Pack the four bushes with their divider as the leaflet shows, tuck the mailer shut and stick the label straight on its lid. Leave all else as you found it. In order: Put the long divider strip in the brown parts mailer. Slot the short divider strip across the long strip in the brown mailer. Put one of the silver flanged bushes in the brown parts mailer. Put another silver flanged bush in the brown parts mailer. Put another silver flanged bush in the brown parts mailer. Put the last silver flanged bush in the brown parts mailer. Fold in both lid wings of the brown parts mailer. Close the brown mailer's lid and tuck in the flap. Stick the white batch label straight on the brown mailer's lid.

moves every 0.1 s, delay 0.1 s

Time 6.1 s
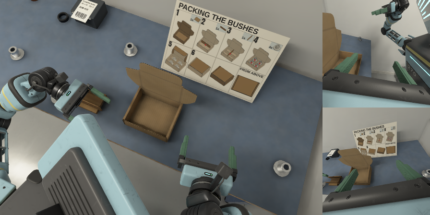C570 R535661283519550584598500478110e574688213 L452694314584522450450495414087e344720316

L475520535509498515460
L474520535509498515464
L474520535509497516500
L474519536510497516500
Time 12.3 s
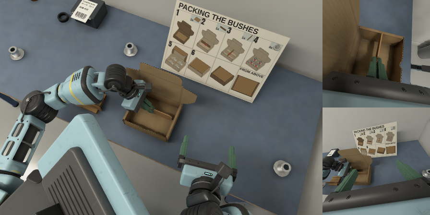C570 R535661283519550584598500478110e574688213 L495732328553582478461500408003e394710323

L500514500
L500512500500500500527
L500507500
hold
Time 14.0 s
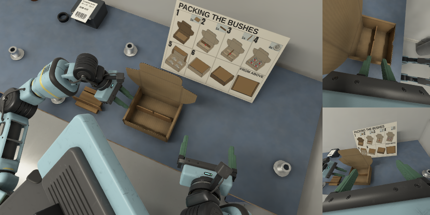C570 R535661283519550584598500478110e574688213 L468718334553582478461500408030e369706325

L448497511
L448499511
L448500510
L448501510
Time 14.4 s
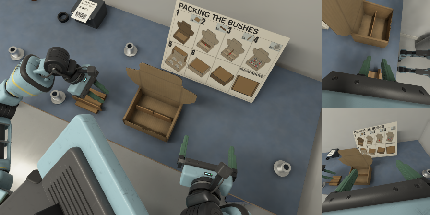C570 R535661283519550584598500478110e574688213 L445717338553582478461500408030e351707321

L448502511
L449502511
L455502509
L465502507
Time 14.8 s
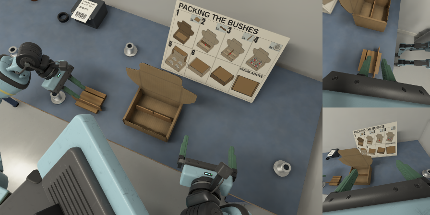C570 R535661283519550584598500478110e574688213 L422717343553582477461500408030e336707314

L480501504
hold
hold
hold
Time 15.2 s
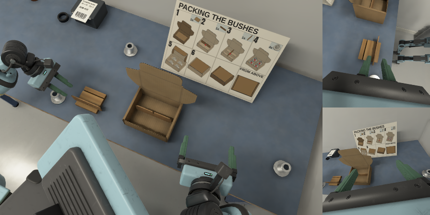C570 R535661283519550584598500478110e574688213 L415718344553582477461500408030e333707312

hold
L504511499501500500494e498500499
L508522497
L509528497500500500500
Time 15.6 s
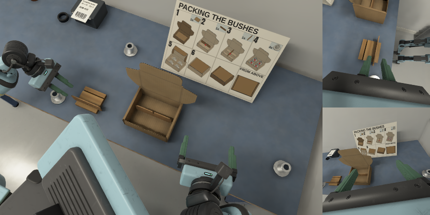C570 R535662283519550584598500478110e574688213 L416721344553582478461500408024e332708312

L510529497
L510525496
L509520496
L509517496
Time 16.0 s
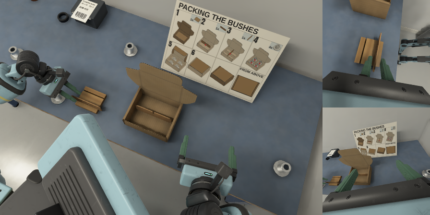C570 R535661283519550584598500478110e574688213 L420732342553582478461500408024e332712311

L509514496
L505509498
hold
hold
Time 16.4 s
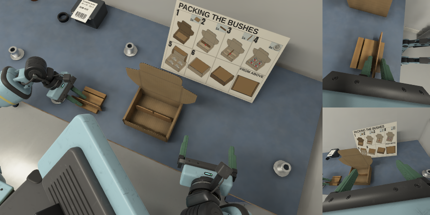C570 R535661283519550584598500478110e574688213 L423738341553582477461500408024e333714311

L500499500500500500476
L500500500
hold
hold
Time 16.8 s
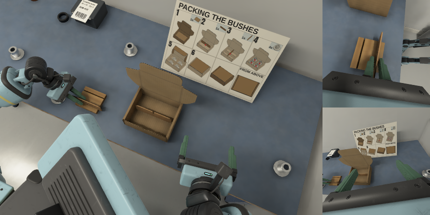C570 R535661283519550584598500478110e574688213 L423737341553582477461500408003e333714311

L500500500
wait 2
L500483500
L502466499
L511459496500498500500
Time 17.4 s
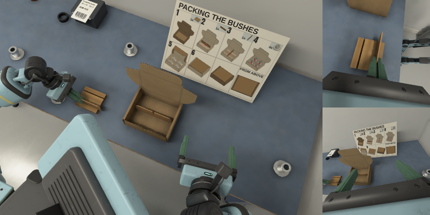C570 R535661283519550584598500478110e574688213 L423732341553582478461500408002e334712313

L519462493500496500500
L521474494500490500500
L520487496500484500500e504491503
L521494496500482499500
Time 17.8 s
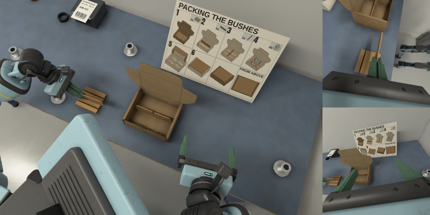C570 R535661283519550584598500478110e574688213 L431719339555582484472500404002e339707316

L524497494500481499500
L528500493499481500500
L530500493500481500500
L530500493500481500500
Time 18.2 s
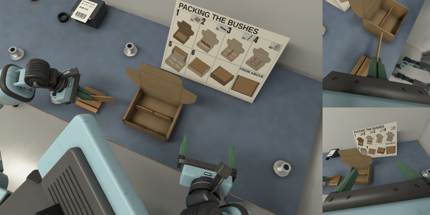C570 R535661283519550584598500478110e574688213 L442718336557582500500500400002e344706319

L530500493500481500500
L530500492500481499500
L529501492500481499500
L529500493499481500500
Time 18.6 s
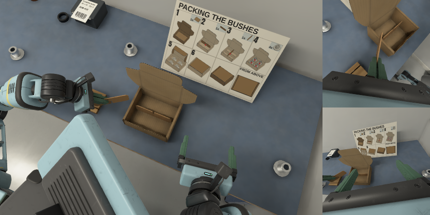C570 R535661283519550584598500478110e574688213 L455718333555582517528500404002e356703323

L529501492499481500500
L529501492500481500500
L529501492500481500500
L528500492500481500500e541488502
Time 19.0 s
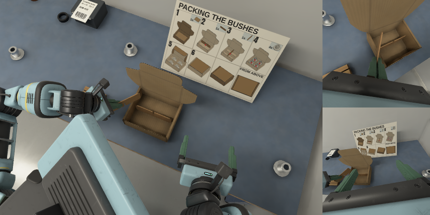C570 R535661283519550584598500478110e574688213 L468718330548582531555500416002e373700326

L528500492500481500500e543487499
L528500492500481500500
L528501492500481500500
L528501491500481500500
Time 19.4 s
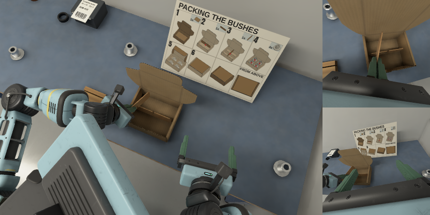C570 R535661283519550584598500478110e574688213 L481718327537582544576500435002e392695324

L527500491500481500500
L524500492500484500500
L519501494500487500500e527489489
L510500497500493500500e515490493
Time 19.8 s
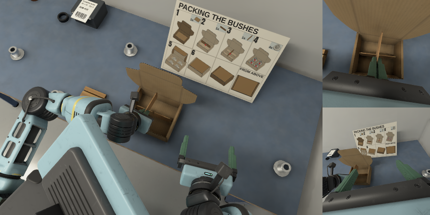C570 R535662283519550584598500478110e574688213 L492719323524582552590500457002e409691319

L503500499500498500500e504497498
Le500500500
hold
hold
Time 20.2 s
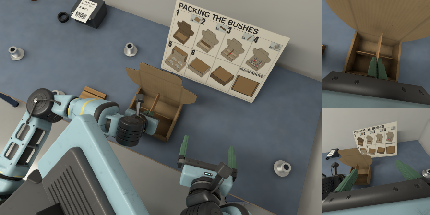C570 R535661283519550584598500478110e574688213 L493719323522582553592500461002e410690319

hold
L498508505500500500508
L497515510
L498516508499500500500
L500513503499500500508
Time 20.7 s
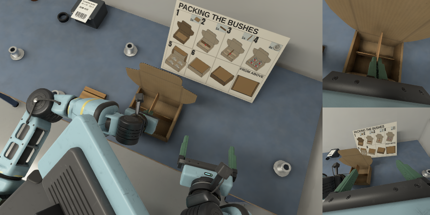C570 R535661283519550584598500478110e574688213 L493723325522582553592500461002e408693320

L500510500
L500509500
L503511499
L505513498
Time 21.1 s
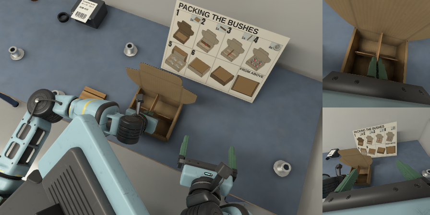C570 R535661283519550584598500478110e574688213 L493727325522582552592500461003e408696320

L504514499
L501514500
L500517500
L500518500500500500523
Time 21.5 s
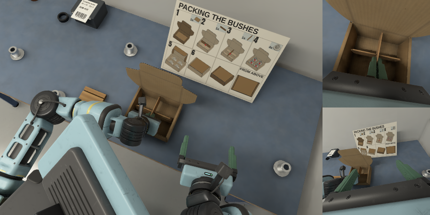C570 R535661283519550584598500478110e574688213 L494734325522582552592500461003e409700320

L500512500
hold
hold
L500500500
